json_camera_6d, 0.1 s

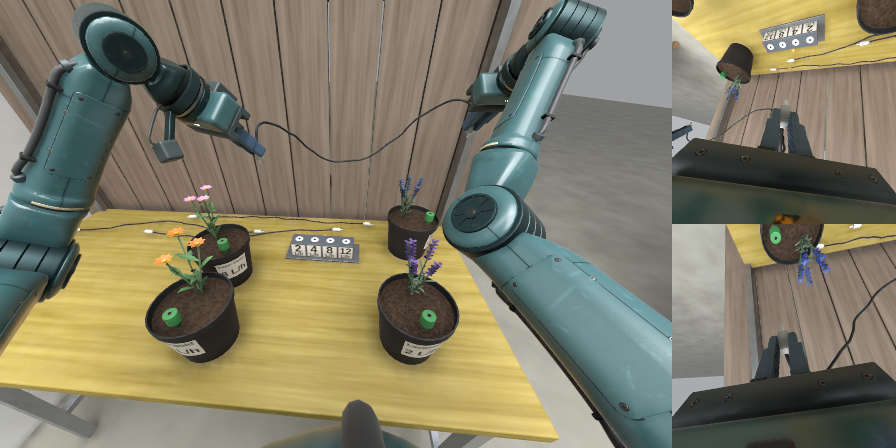R 315 -230 516, 0 17 99, -100 0 0, 14. L -156 -145 429, 39 24 89, -84 -31 45, 12. Base. Camera 546, 0 -82 -57
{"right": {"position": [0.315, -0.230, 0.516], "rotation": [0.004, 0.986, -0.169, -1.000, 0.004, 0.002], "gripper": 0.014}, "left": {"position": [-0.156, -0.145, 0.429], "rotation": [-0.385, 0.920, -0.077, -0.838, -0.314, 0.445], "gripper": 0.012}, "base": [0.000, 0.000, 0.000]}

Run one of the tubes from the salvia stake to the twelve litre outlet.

{"right": {"position": [0.315, -0.230, 0.515], "rotation": [0.004, 0.986, -0.168, -1.000, 0.004, 0.002], "gripper": 0.000}, "left": {"position": [-0.156, -0.145, 0.429], "rotation": [-0.385, 0.920, -0.077, -0.838, -0.314, 0.446], "gripper": 0.000}, "base": [-0.002, -0.024, 0.000]}
